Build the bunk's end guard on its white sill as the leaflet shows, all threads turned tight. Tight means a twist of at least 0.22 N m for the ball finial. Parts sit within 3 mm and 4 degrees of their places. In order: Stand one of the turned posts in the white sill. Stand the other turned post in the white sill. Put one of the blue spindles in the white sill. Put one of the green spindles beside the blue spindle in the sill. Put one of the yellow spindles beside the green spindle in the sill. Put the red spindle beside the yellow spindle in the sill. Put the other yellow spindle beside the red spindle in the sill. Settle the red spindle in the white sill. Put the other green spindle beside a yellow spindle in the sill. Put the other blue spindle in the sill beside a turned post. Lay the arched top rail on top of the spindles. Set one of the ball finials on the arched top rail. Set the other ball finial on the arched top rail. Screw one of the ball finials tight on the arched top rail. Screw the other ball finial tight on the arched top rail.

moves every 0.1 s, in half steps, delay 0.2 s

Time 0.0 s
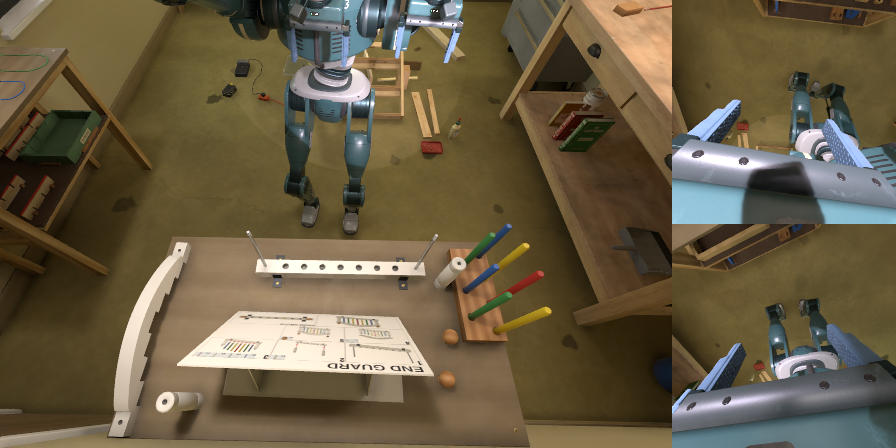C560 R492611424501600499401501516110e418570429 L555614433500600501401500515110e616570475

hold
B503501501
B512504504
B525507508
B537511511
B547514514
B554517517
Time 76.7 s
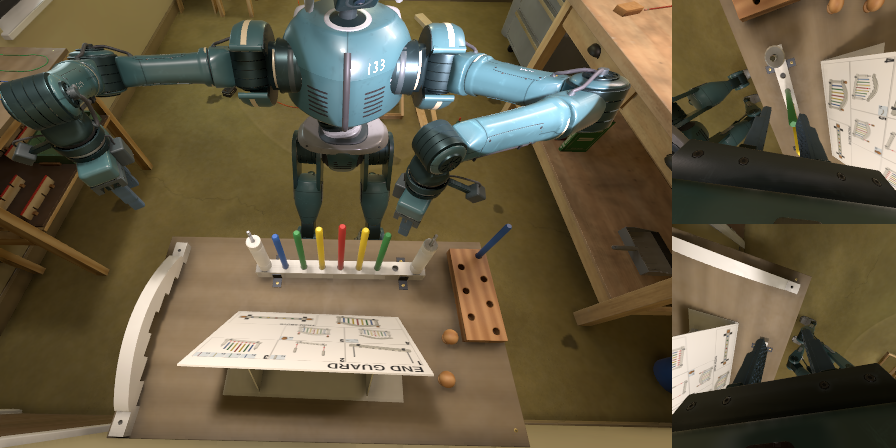C560 R404624334500600500452500588048e377601397 L542639327501600498449499414035e609587357

L610492513
L608498513e563522572
L607506515e556524575
L607516515e550530575
L605524514
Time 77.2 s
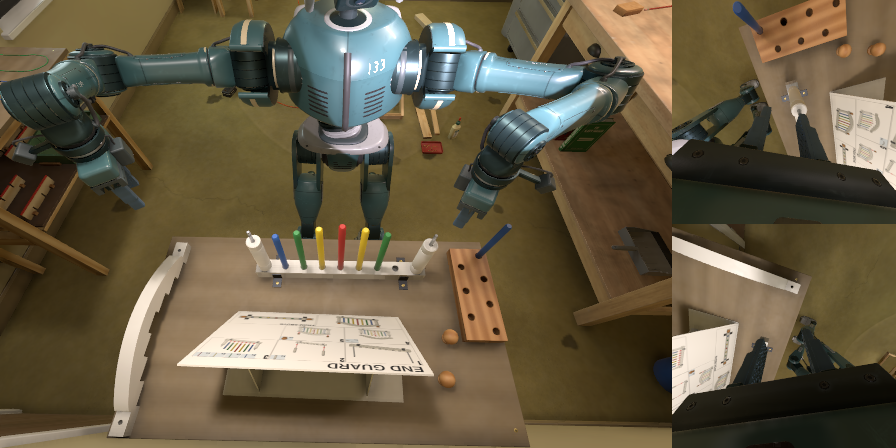C560 R404624334500600500452500588048e377601397 L571637331501600499449500414035e628592374

L602530512
L598536513502500499500
L580536510
L559532510
L534530504
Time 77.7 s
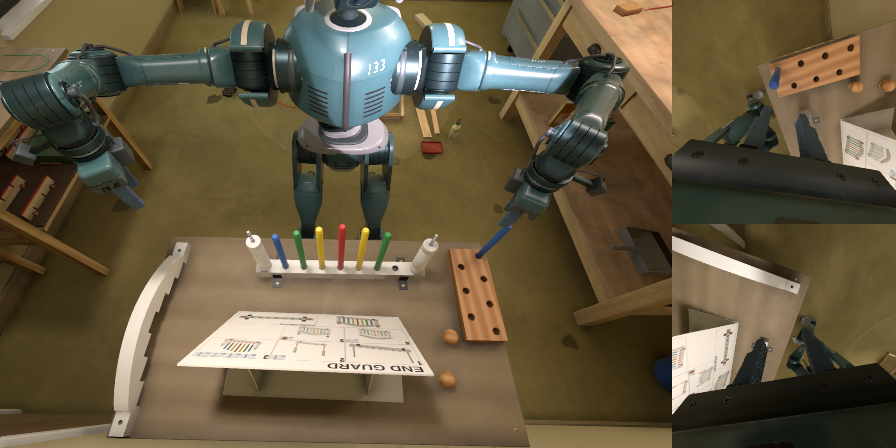C560 R404624334500600500452500588048e377601397 L598645334501600501449501414035e639601393

L516530502
L504520499
L500508500
hold
hold
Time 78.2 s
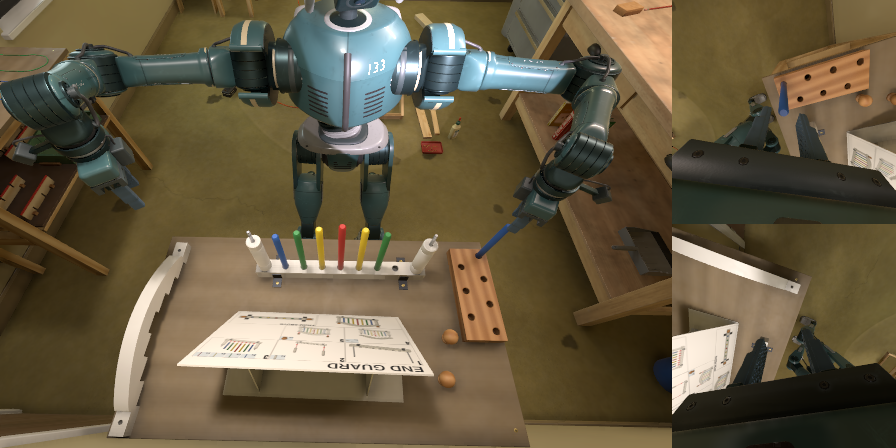C560 R404624334500600500452500588048e377601397 L604651335501600501449501414035e641605399

L500516500
L498534500500500502491
L498544500
L500542500500500500500
L500534500
L500526500
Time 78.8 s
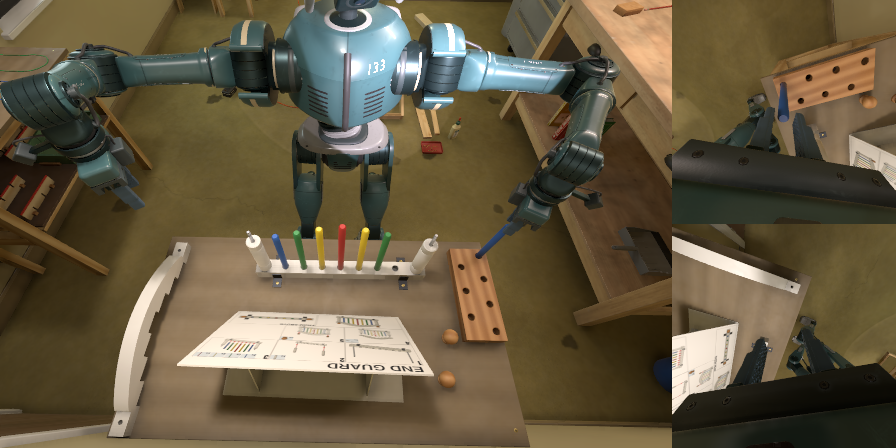C560 R404624334500600500452500588048e377601397 L604657335500600501449501414026e641607400

L500514500
hold
L500500500
L500500500500500500474
hold
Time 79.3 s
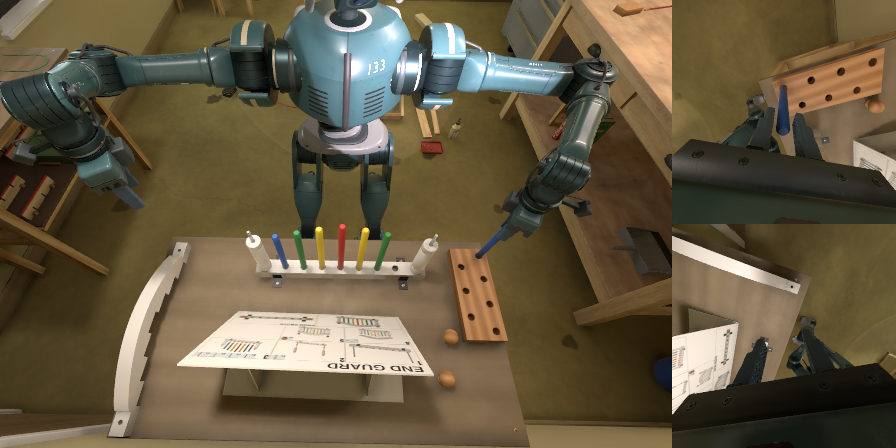C560 R404624334500600500452500588048e377601397 L604663335501600500449501414026e641607400

hold
hold
R499500498500500500508 L500496500
R497508493500508500500 L500472500
R495516486500518500500 L498446501
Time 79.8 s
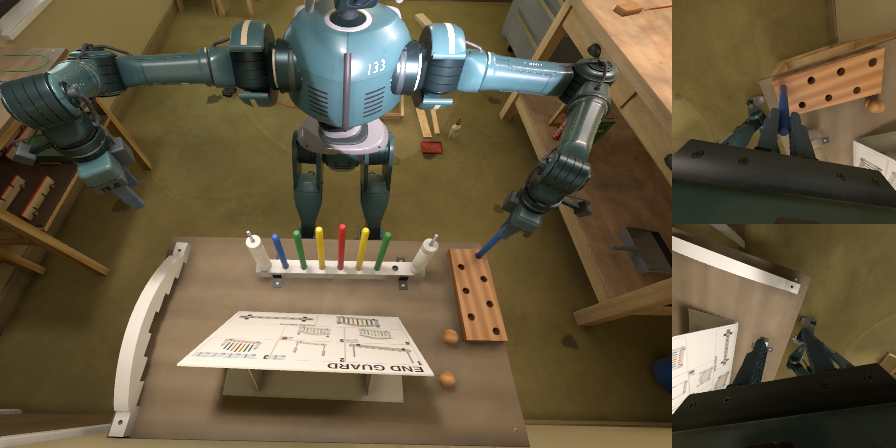C560 R404624334500600500452500588048e377601397 L604663335501600500449501414015e641607400

R493524478500528500500 L481438502
R492528473500534502500 L461446501e493478478
R490530471500538502500 L430466502e488472462
R490530471500538500500 L404484504
R490530471498538500500 L390494505500500500500
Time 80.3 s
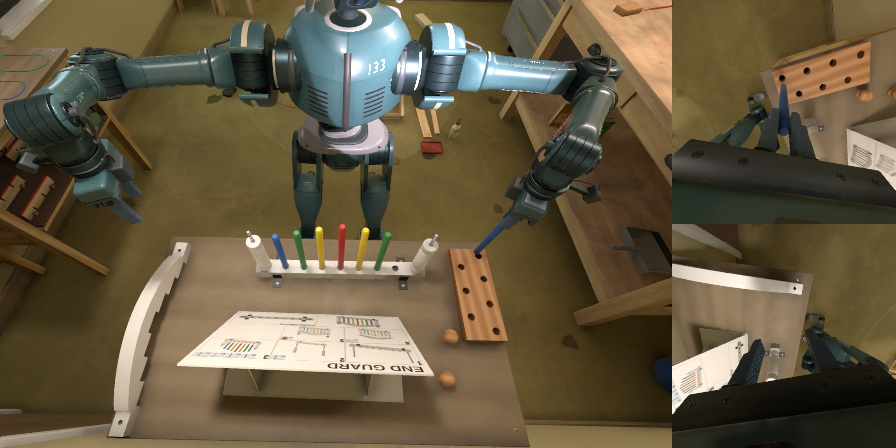C560 R402630329499600500472500596056e377602395 L598651336501600500449501414015e641605398

R490530471498538500500 L387494502
R490530473500536500500e505494487 L387492502
R490530471500536500500e506496485 L387494502498500501500
R492528471500538500500 L394494498
R492532473500538500500 L403496492
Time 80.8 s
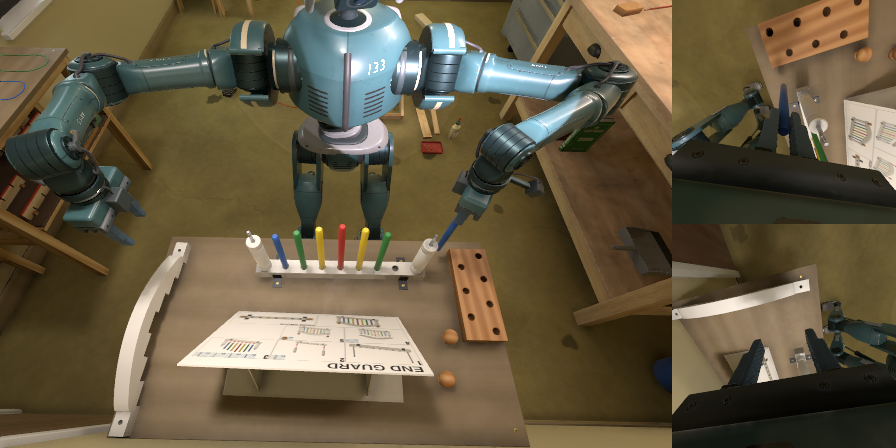C560 R400638321500600500506500600056e378602392 L569648337501600500449501414015e633597380

R490530471500538502500 L416496472
R490530471500536502500 L430498455
R490530471500536500500 L452500452
R492530471500538500500 L468502460e465492473
R492528471498538500500 L485510476
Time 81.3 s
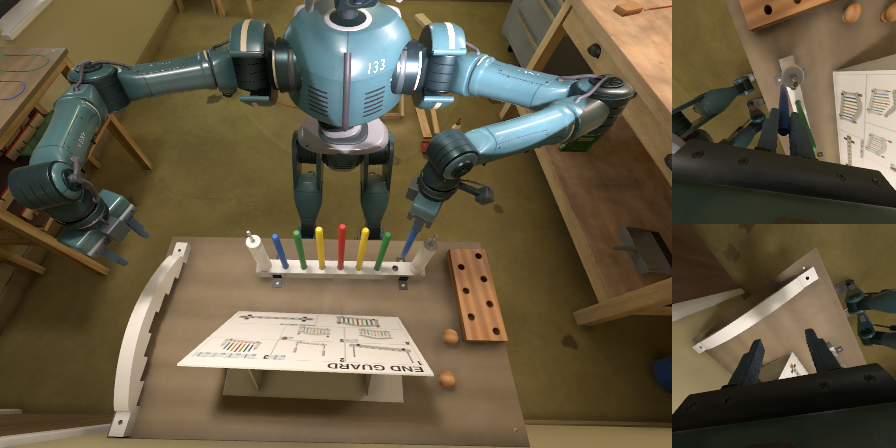C560 R397646314500600500540500592056e380603387 L547648330501600499449500414015e617592361

R492530471498536500500 L494518488
R490530471500536500500 L499516498
R490530471500538502500 L500508500
R490530473500538502500
R490530473500538500500
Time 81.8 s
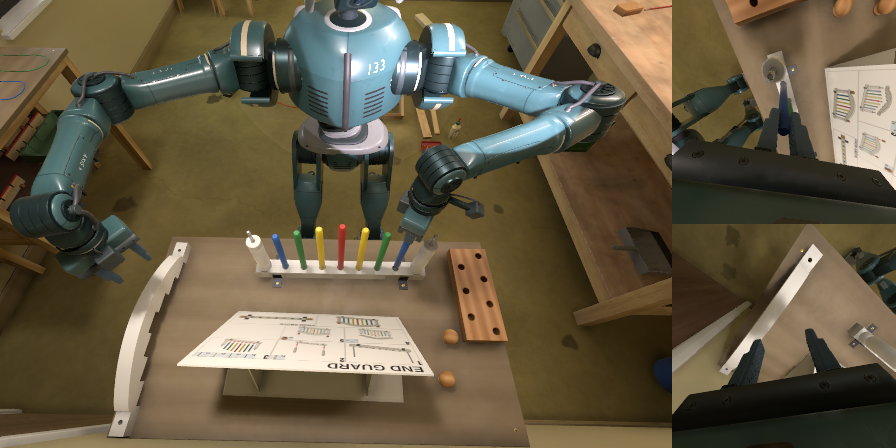C560 R395654306500600500568500573056e383605381 L544651326501600499449500414015e612592357

R490530471500536500500e516500477
R492530471500536500500
R492528471500538502500
R490530471500538502500
R490530471500536500500
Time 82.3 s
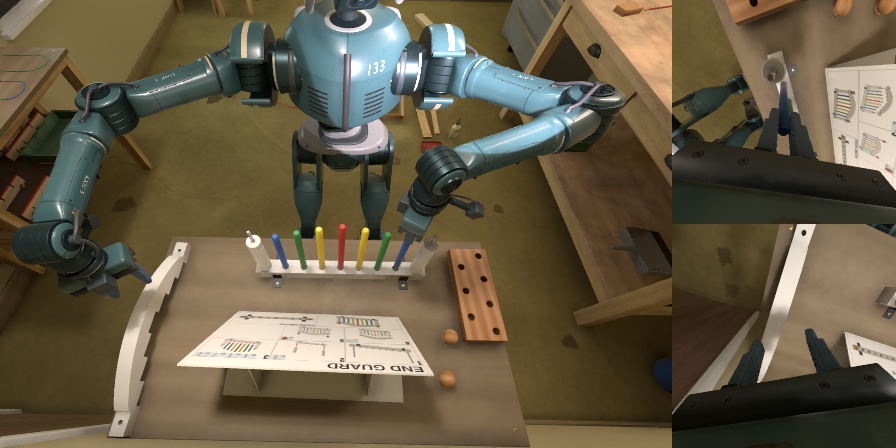C560 R393662299500600500589499546056e387606374 L544651326501600499449500414015e612592357

R490530471498536500500
R490530471498538500500
R490530471500538502500
R493530476500532502500
R494528480500526500500
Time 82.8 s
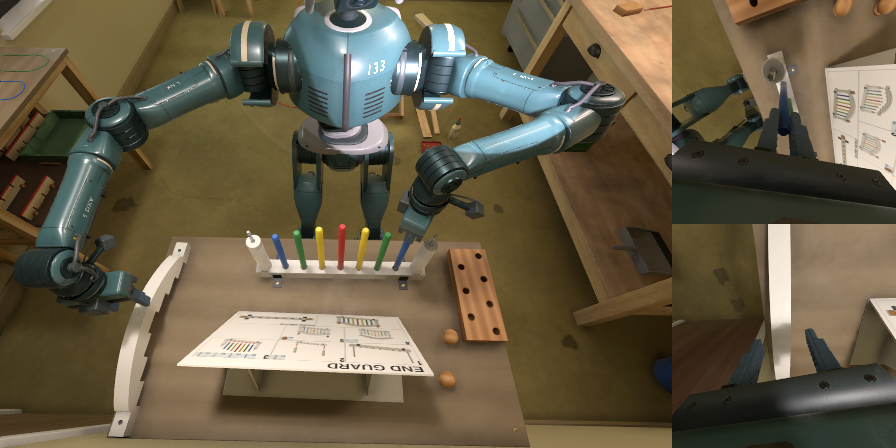C560 R390670291501600500599499512056e393610367 L544651326501600499449499414015e612592357

R495528486500518500500
R498528491500510500500
R499520498
hold
hold
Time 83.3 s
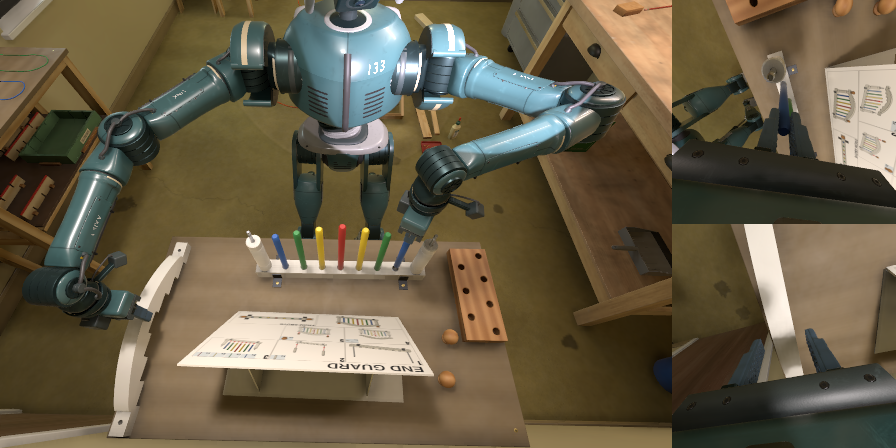C560 R389677287500600500600500494056e398613361 L544651326501600499449500414015e612592357

hold
L500514500
L498528500
L498532500
L500528500
L500526500
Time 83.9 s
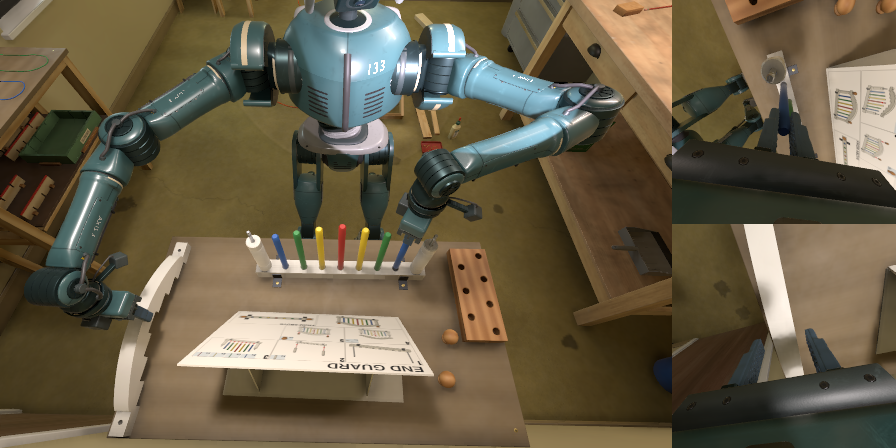C560 R389677287500600500600500495056e398614361 L544653326501600499449500414015e612594357

L500524500
L500514500
hold
hold
R500518498 L500500500498500500517
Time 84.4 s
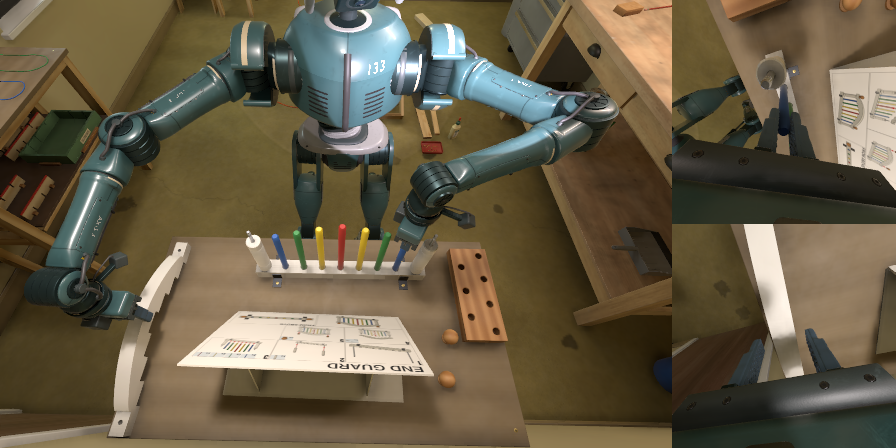C560 R389677287500600500600500495056e398614361 L544660326501600499449500414015e612596356

R500536498500500500486
R502546500
R502542500
R500536500
R500528500
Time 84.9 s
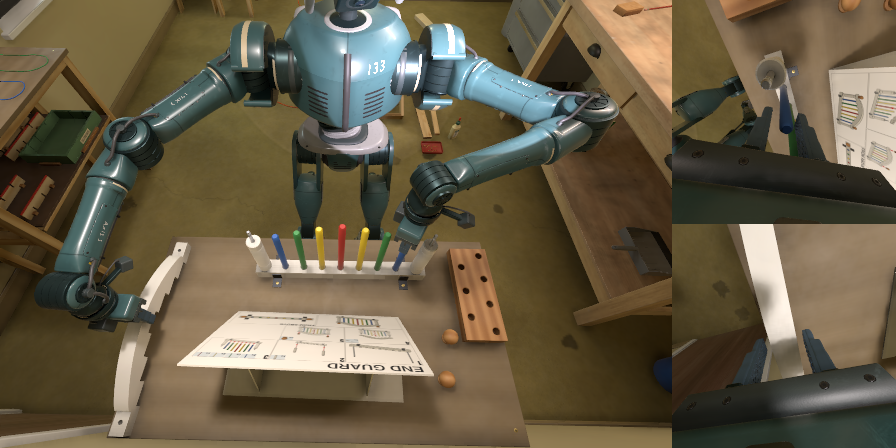C560 R389683287500600500600500495045e399617361 L544660326501600498449499414032e612596356

R500516500
hold
hold
R500500500498500500460
R500500500498500500460
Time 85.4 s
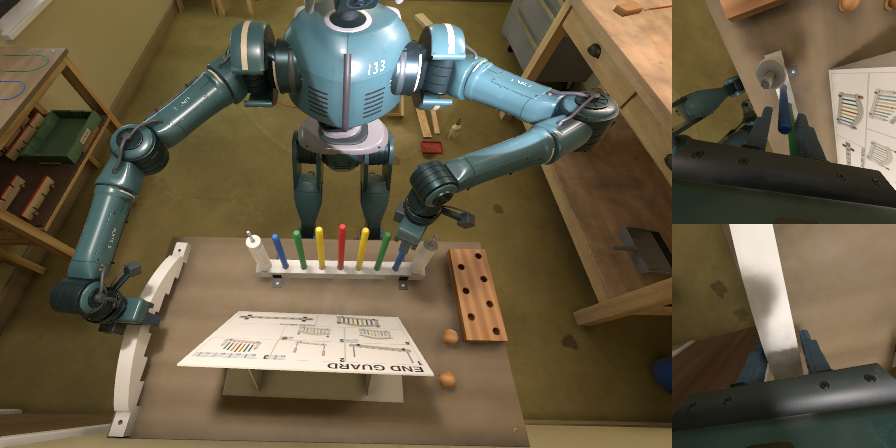C560 R389689287500600500600500495042e401620360 L544660326501600498449499414032e612596356

R500500500500500500460
R500500500
R503498503 L500496500
R520484513 L500470500
R537462525500504498500 L504444501
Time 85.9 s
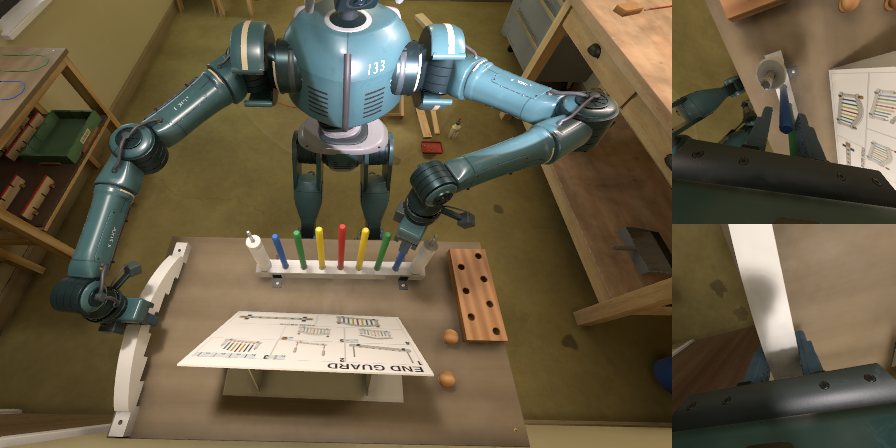C560 R389689287500600499600499495032e400620360 L544660326501600498449499414032e612596356

R549432528500512500500 L519428505e514466520
R553408527500522500500 L540428505
R555396519500528500500 L570442506502500500500
R552394516502530500500 L597460508
R552394514502530500500 L610468511
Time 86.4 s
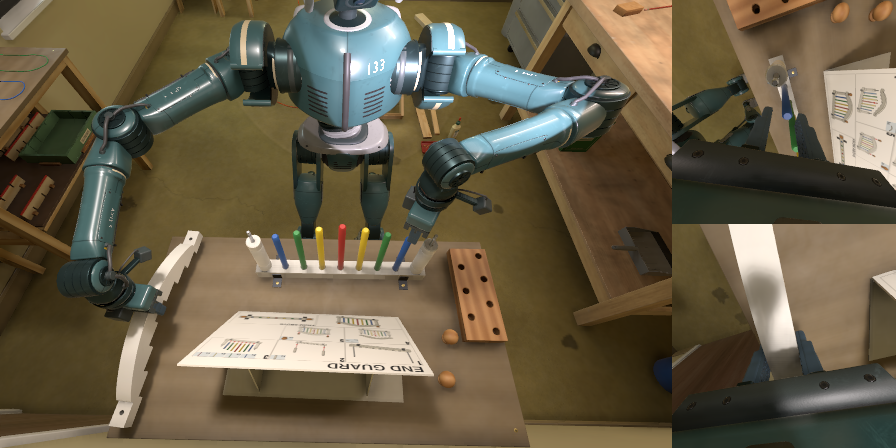C560 R398677292500600499599500486032e393612367 L548646326501600498449499414032e615590360

R552394514500532500500 L612468512
R552394516500532500500 L612468512e551512571
R552394516500530500500 L611468509e543510570
R554398515500530500500 L611468509502500499500
R560402516500532500500 L611468509
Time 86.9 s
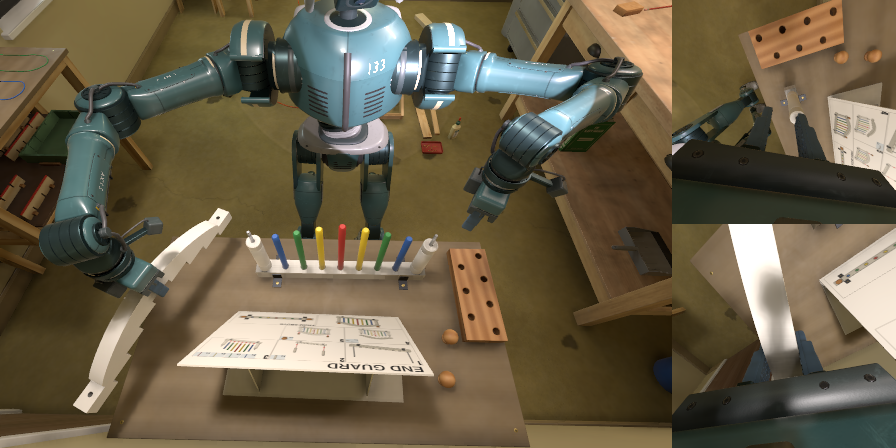C560 R412650297500600500591500458032e391602369 L575636329500600499449499414032e631593378

R566406517500534500500e521456490 L604470510
R571412521500534500500e526454487 L592474509
R578420524500534500500e529448488 L570480508
R587430524500536500500e533446489 L546486505
R596448529500536500500e535444492 L524492502
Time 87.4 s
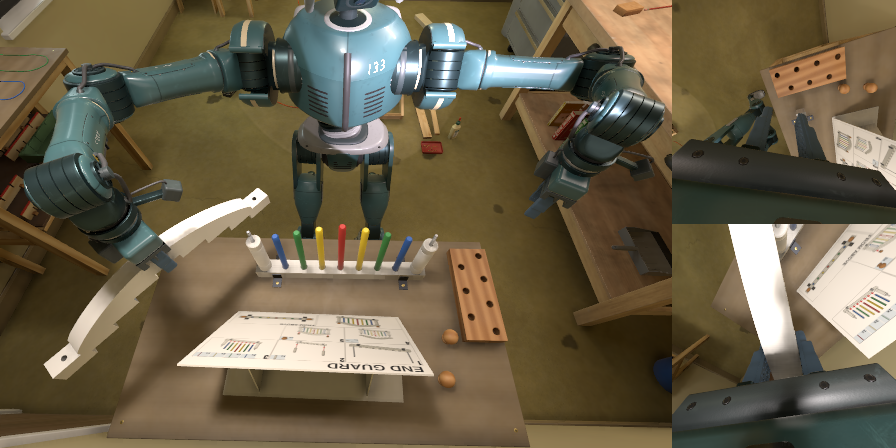C560 R428625301500600499574500433032e396591367 L602628331500600500449500414032e638598392

R602464530500534500500e539448491 L508498500500500500500
R607484533500532500500e540462487
R610498532500532500500e541474481
R610508532500532500500e544480477
R609514534500532498500e549482476 L498500500
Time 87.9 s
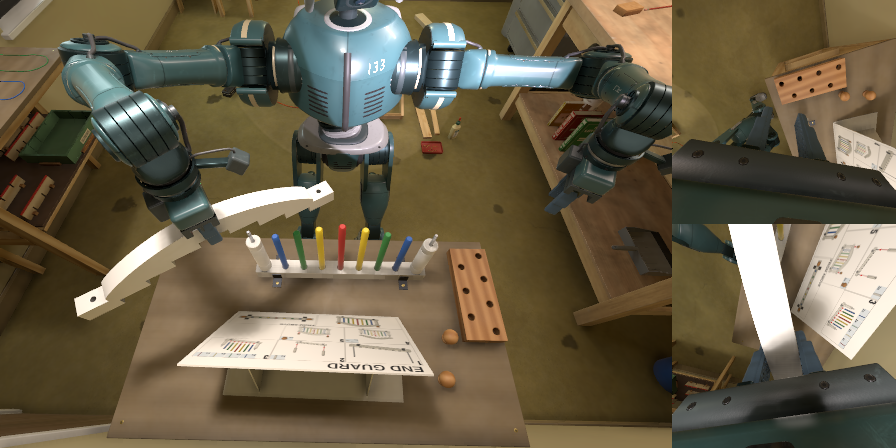C560 R454613309500600499549499413032e406578364 L609627332501600500449500414032e639599395

R609518534500530498500
R607522533500530500500
R607524533500532500500
R603528532498532500500
R594528528499528498500
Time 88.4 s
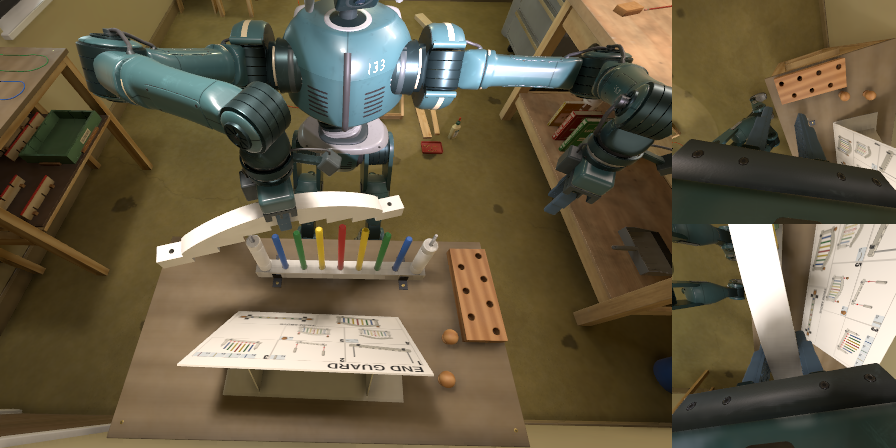C560 R483617318500600499522499403032e419573358 L609627332501600500449501414032e639598395

R580526525500522498500
R552526516500516498500
R525526508500508500500
R506518501
hold
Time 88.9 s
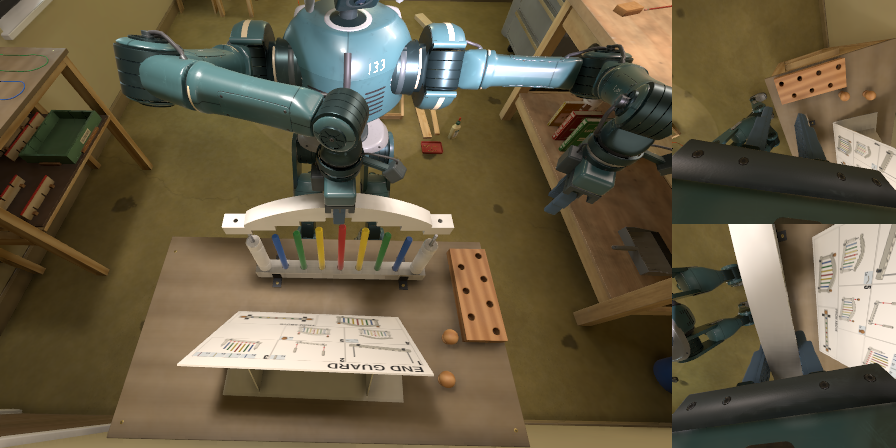C560 R505625325501600499499499400032e434572353 L609627332501600500449500414032e639598395

R500498500
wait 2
R500498500
R502506500
R504520501
R504530501
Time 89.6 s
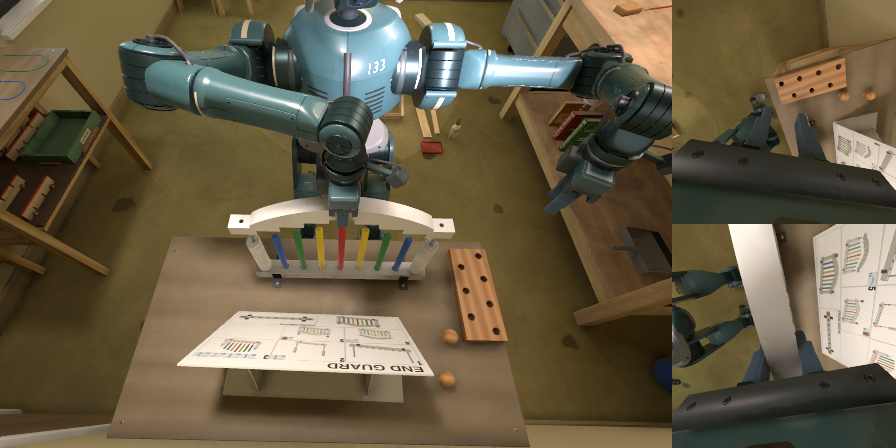C560 R506627325500600499498499400032e435573352 L609627332501600500449500414032e639598395

R502534500500500498500
R500534500
R498532500
R500528500
R500524500
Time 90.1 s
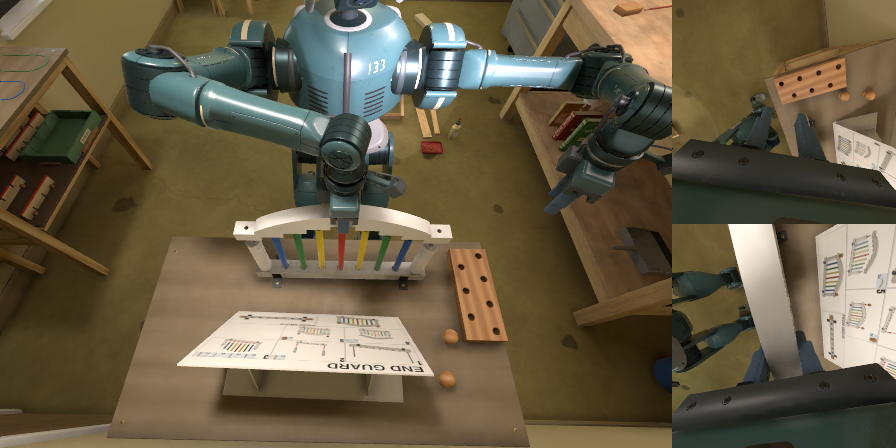C560 R507635325501600499498499400032e435576350 L609627332501600500449500414032e639599395

R500520502
R500520502
R500514500
R500506500502500500500
hold
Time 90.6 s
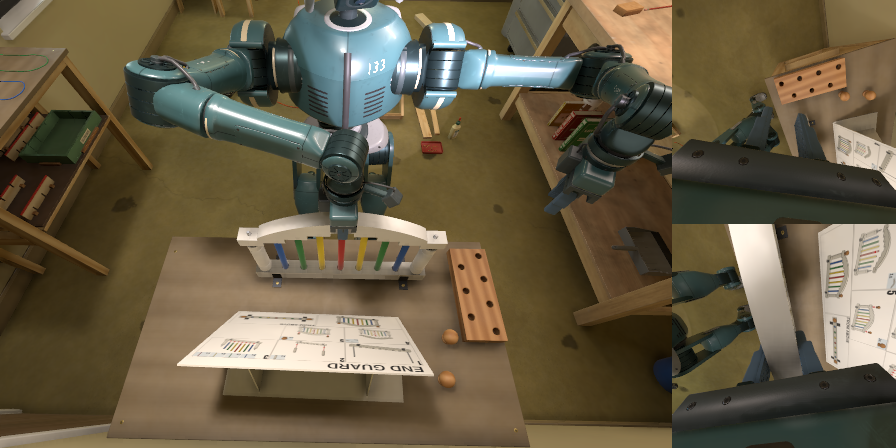C560 R507641325501600499498499400032e435578349 L609626332501600500449500414032e639598395

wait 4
R500498502
hold
hold
R500500502500500500518
hold
hold
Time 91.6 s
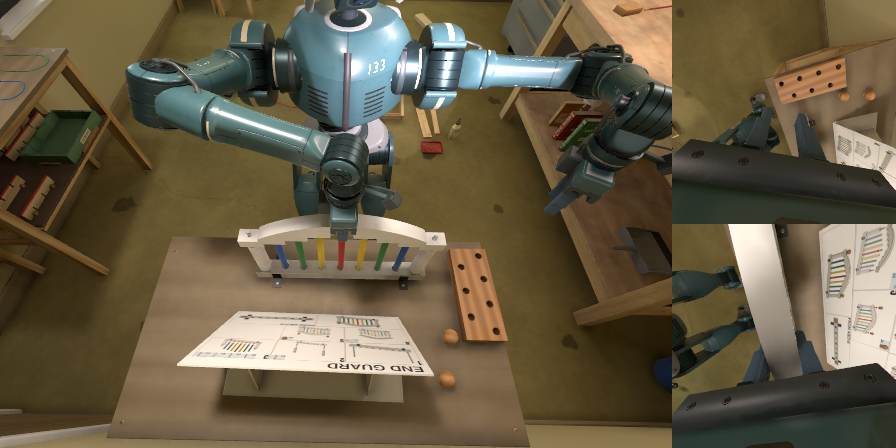C560 R507642325501600499498499400032e435579349 L609627331501600500449500414032e639598395

hold
hold
hold
R500486500 L496506493500496500522
R500462500 L489518479498486501500
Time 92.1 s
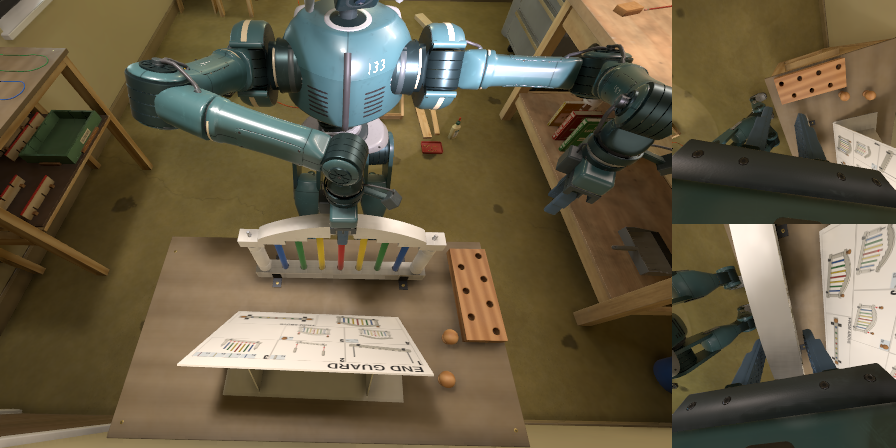C560 R507642325501600499498499400050e435579349 L609627332501600500449500414032e639598395

R500450498500498500500 L480532462495476503500
R500454500500492500500 L474542451493468504500
R498464500500484500500 L470548444492464506500
R492472500500474500500 L468550443492464508500
R485478501500468500500 L468550443492464508500
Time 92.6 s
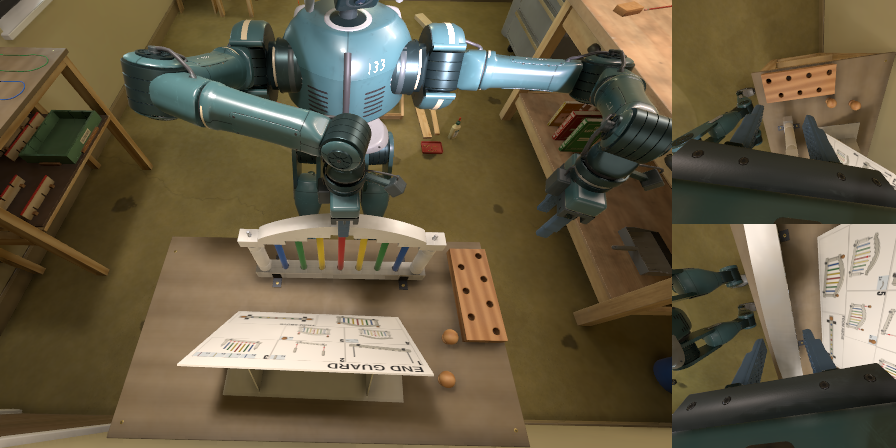C560 R507633325501600499502499400050e435576351 L604634323499600496466496406054e638598391

R479482501500464500500 L468550443494462507500
R473486502500462500500 L467550441494462509500e482498463
R469490503500460500500 L469550441494464509500
R469492503500460500500 L468548443494464509500
R467492502500460500500 L468550443494464509500
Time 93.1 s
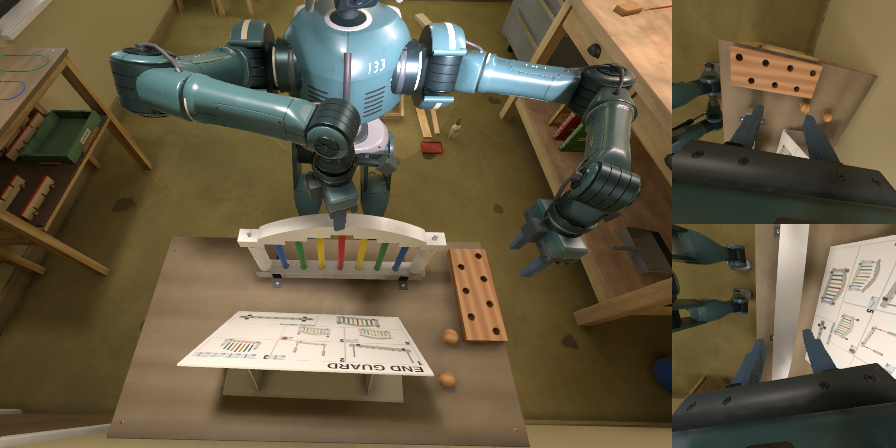C560 R501628326501600499533499405050e431575352 L596647308494599489500489401054e634599381

R465494502500460500500 L469550441493464511500
R462496503500460500500 L469550441493464511500
R462496503500462500500 L468548443495464511500
R462496503500462500500 L468548443495464513500
R460498503500462500500 L468548443495464513500
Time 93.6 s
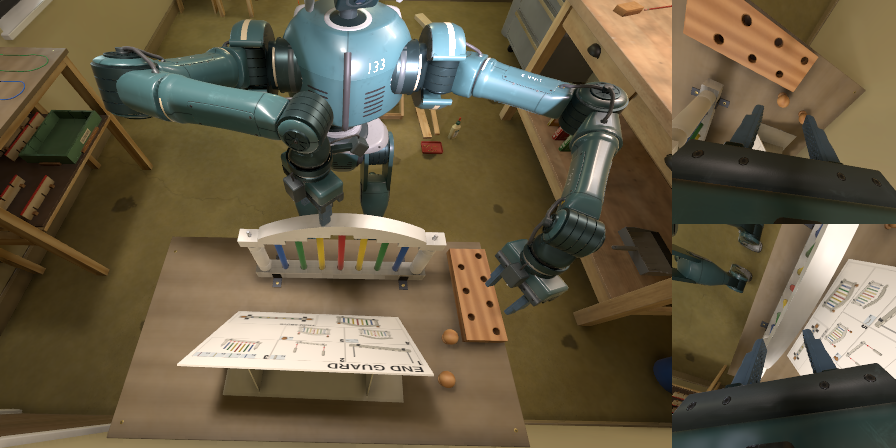C560 R492626326501600500565499424050e422578354 L587661293490598482533486407054e628602371

R460498503500460502500 L468550443497464514500
R460498503500460502500 L468550443497464514500
R460500505502460500500 L468550443497464514500
R458500505502462500500e467508519 L468548443497466514500
R458500505500462500500 L468548443496466516500e453524462
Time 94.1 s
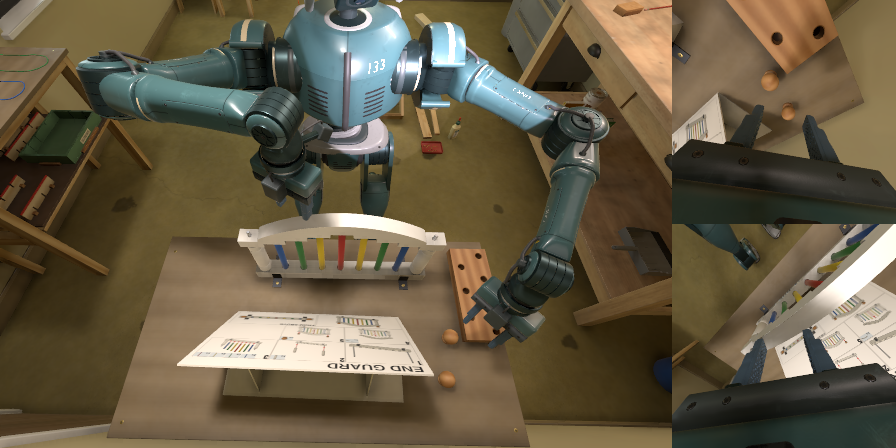C560 R482625327500600499587499451050e414581357 L579674278486596475563490423054e619608360

R460498503500460500500 L472548446497466514500
R460498503500460500500 L473546449497470514500
R458500503500460500500 L477544460500478510500
R458500505500462500500 L486538472499488506500
R458500505500462500500 L491524486500494502500
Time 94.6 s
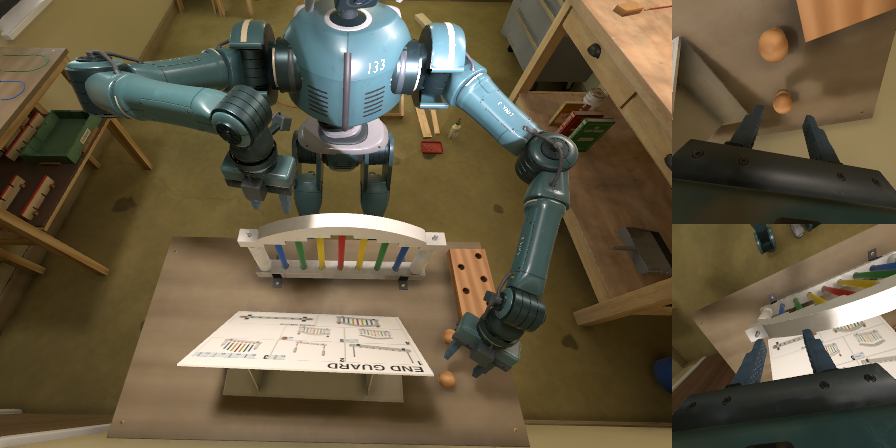C560 R471625328501600500599499485050e405584361 L571687264482593469584498445054e606615351

R460500505500460500500 L497512495
R460498503500460500500
R460498503500460500500
R458500503500460500500
R458500505500460500500
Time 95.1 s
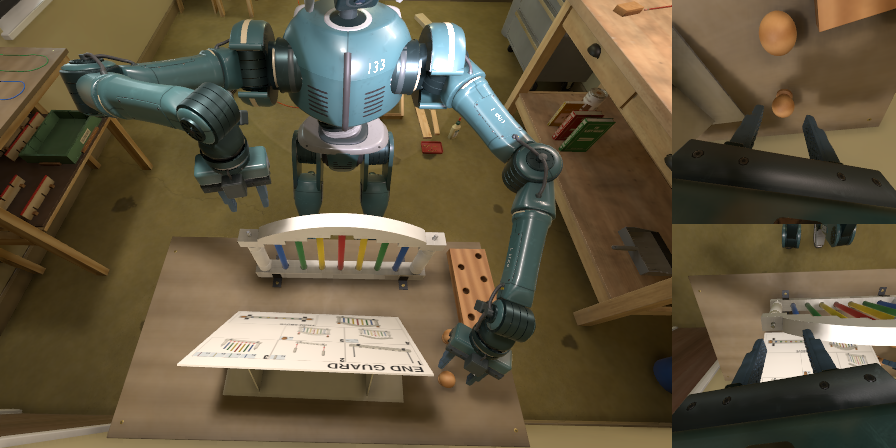C560 R460625329501600500598500521050e397588366 L570691261482593468586499449054e600620348

R460500505500462500500
R460500505500462500500
R460498503500460500500
R458498503500460500500
R458500503500460500500
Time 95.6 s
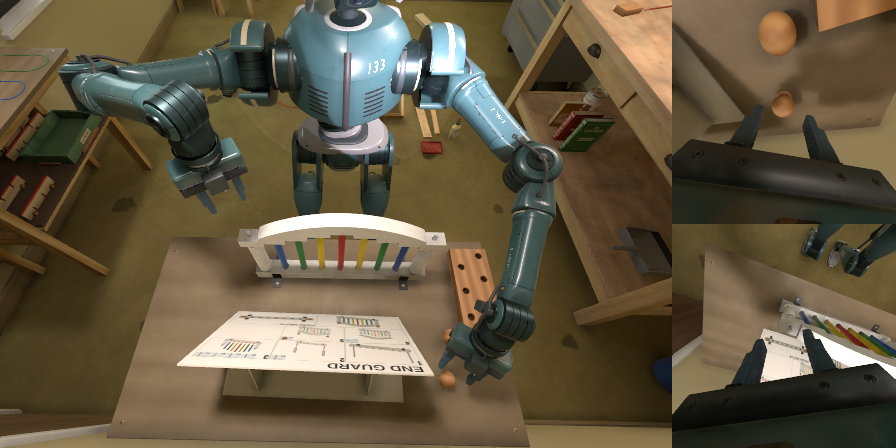C560 R449625330501600499584500554050e391592372 L570691261482593468586499449054e600619348

R460500503500462500500
R460500503500462500500e484504525
R460500505500460500500
R460498505500460500500
R458500503500460500500
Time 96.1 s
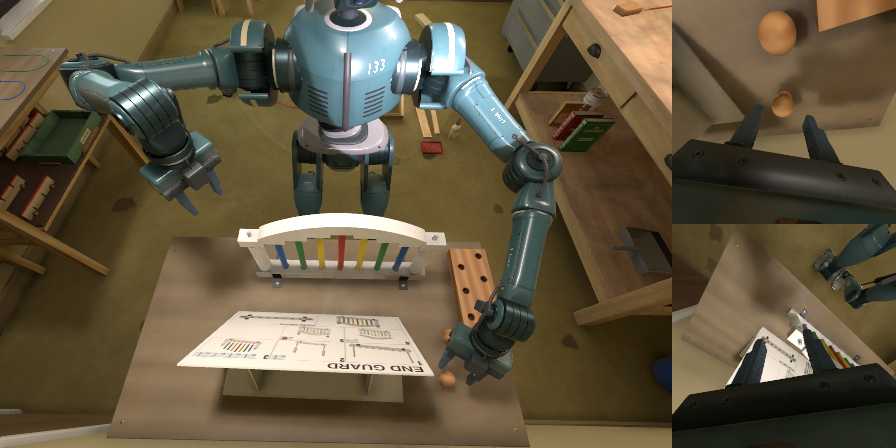C560 R438625331501600499560500580050e386595379 L570691261482593468586499449054e600619348

R458500503500460500500
R460500503500460502500
R460498505500460502500
R460498505500462500500
R458500503500462500500
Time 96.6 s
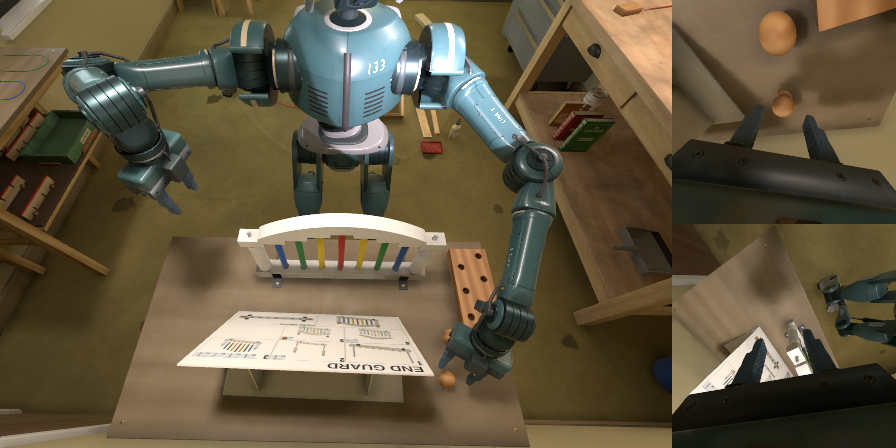C560 R427625332500600499527501596050e382598385 L570691261482593468586499449054e600619348

R458500503500460500500
R460500503500460500500
R460500503500460500500
R460500503500460500500
R458498505500460500500
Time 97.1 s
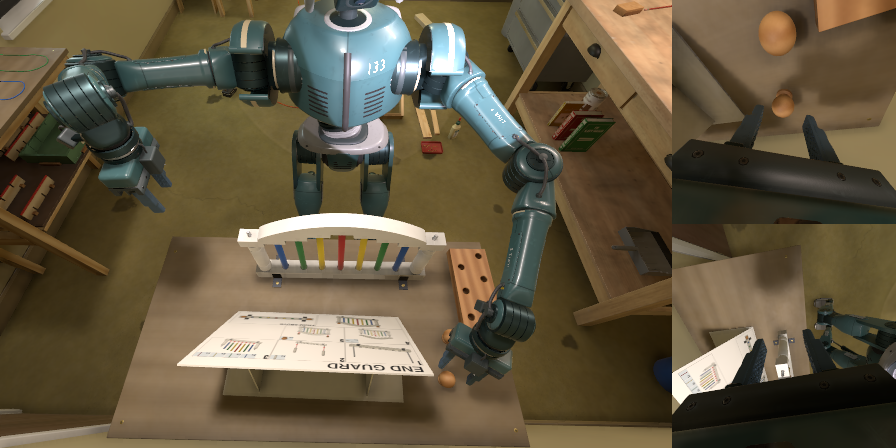C560 R416625333500600499491501600050e379600391 L570691261482593468586499449054e600620348

R460498505500462500500
R464500504500466500500
R471502501500472500500
R479500501500478500500
R487500501500488500500
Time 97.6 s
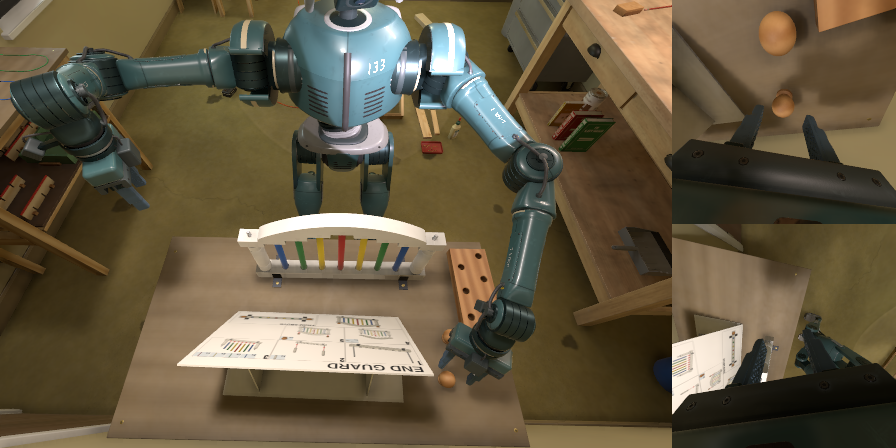C560 R406624334500600499459501591050e377602396 L570691261482593468586499449054e600620348

hold
hold
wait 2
L495516495
L492532490500500500492
L491542488
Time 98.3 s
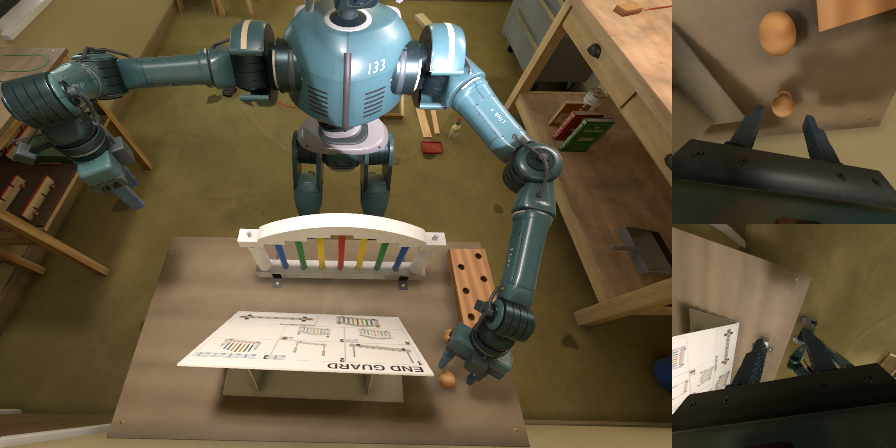C560 R404624334500600499452501588050e377603397 L570691261482593468586499449054e600619348

R500500500500498500500 L493540486
L493534488
L494526492
L497514495
hold
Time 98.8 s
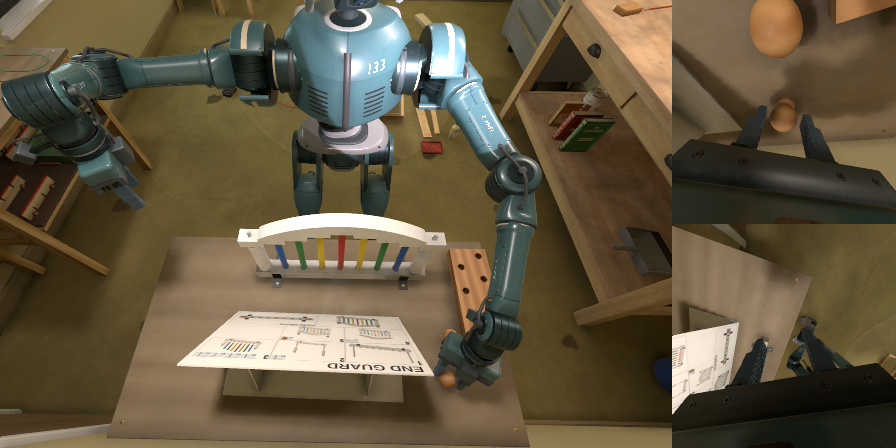C560 R404624334500600499451501587050e377603397 L568700258482593468586499449046e592626346

hold
L500500500500500500460
L500500500500500500460
L500500500500500500460
hold
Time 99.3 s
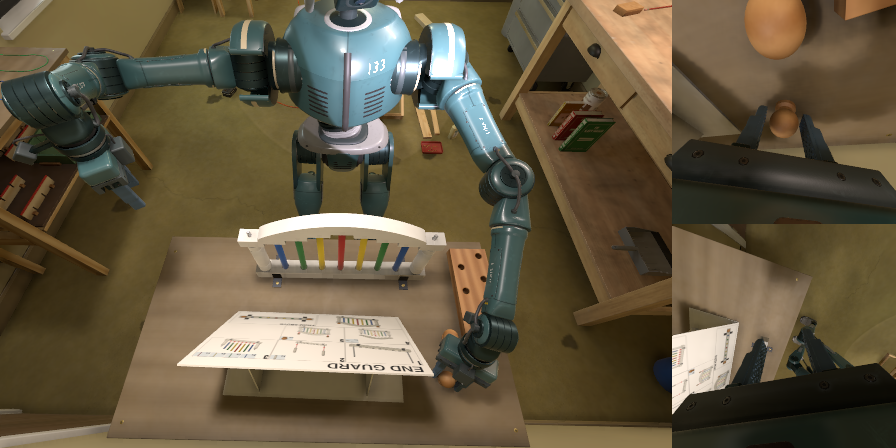C560 R404624334500600499451501587050e377603397 L567702257482593468586499449041e591627345

L500496500
L499476504
L498454510500502500500
L493436529500504500500
L486428552500508500500
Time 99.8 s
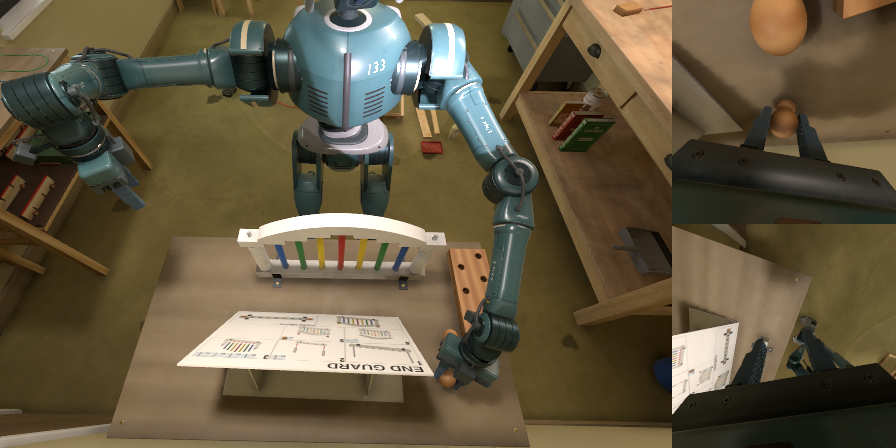C560 R404625334500600499451501587050e377603397 L567699258482593468586499449034e592626345

L480422567500510500500
L471420569502510500500
L462420565502510500500
L454422563502512499500
L447422560502512500500
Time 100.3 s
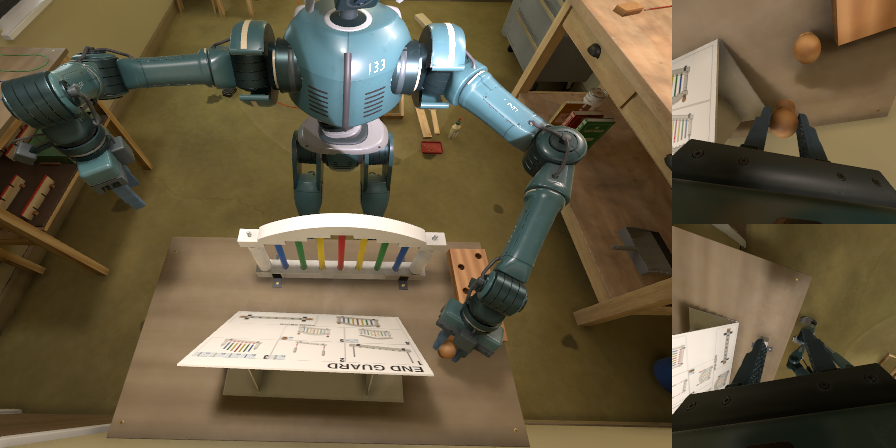C560 R404624334500600499451501587050e377603397 L562680272480593469582499443034e609613352

L442424556502510500500e508454510
L434428552502510500500
L429430547500512498500
L423432541500512500500
L417436538500510500500
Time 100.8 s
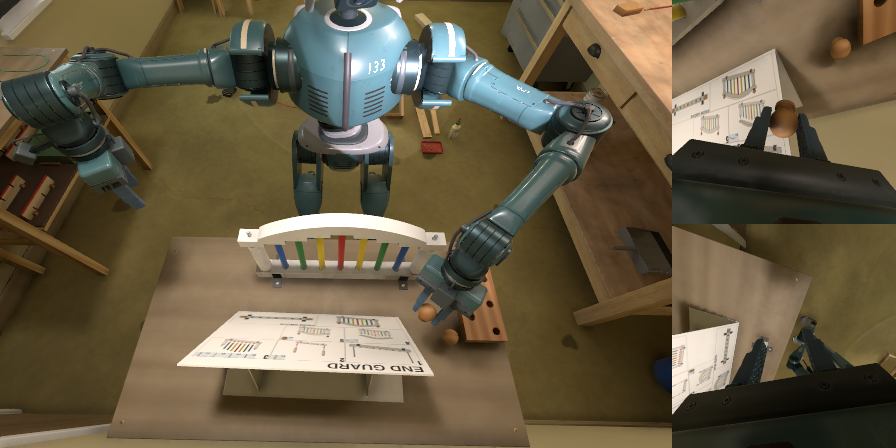C560 R404624334500600499451501587050e377603397 L547660287477593472576499435034e613601356

L414438535502510500500
L412440533502510500500
L411444530500510500500
L408448532500510500500e441464480
L406452533500510502500e437466481
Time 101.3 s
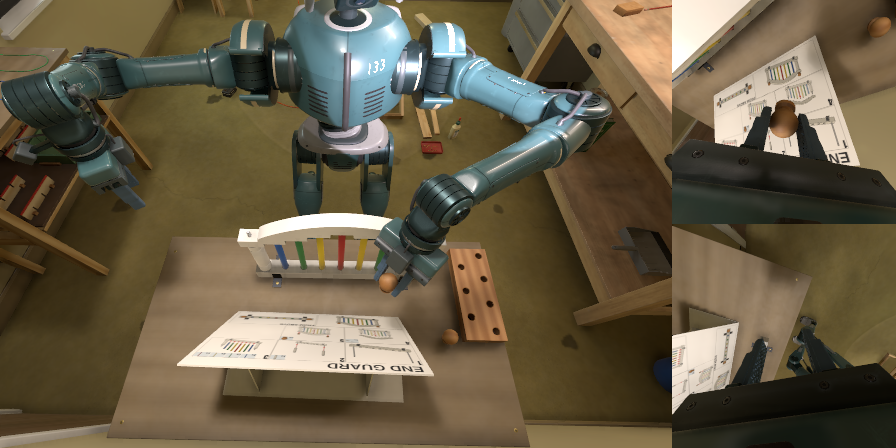C560 R404624334500600499451501587050e377603397 L525643297475593474570499428034e604593351

L405458535500510500500e434472483
L403468537500512500500e430476484
L401474538500512502500
L400482540500510502500
L400490542500510502500
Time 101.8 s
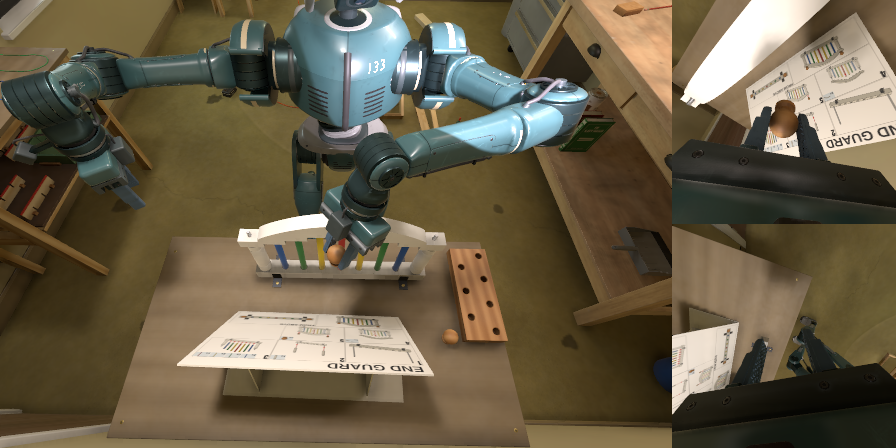C560 R404624334500600499451501587050e377603397 L500632306473593477562499422034e587584346

L399500544500510500500
L399506544500512500500
L401514545500512502500
L403522545500510502500
L412526541500508502500
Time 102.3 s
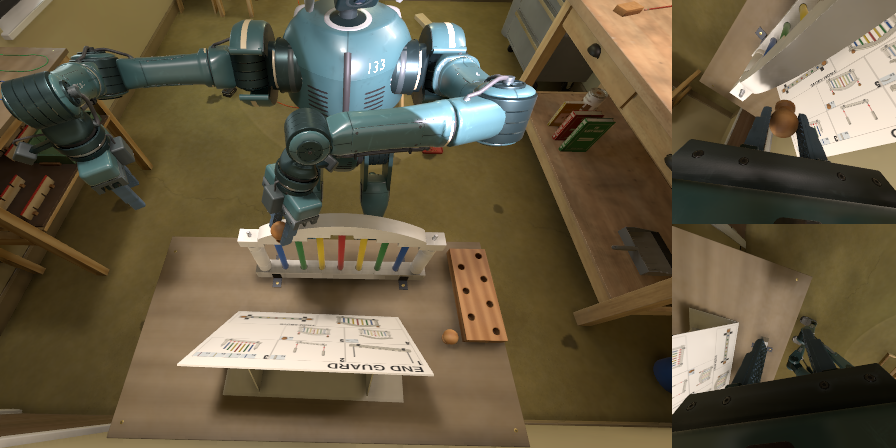C560 R404624334500600499451501587050e377603397 L473631317470593479554499416034e565582344

L426528536500508502500
L453530524
L479528511
L493518503
hold
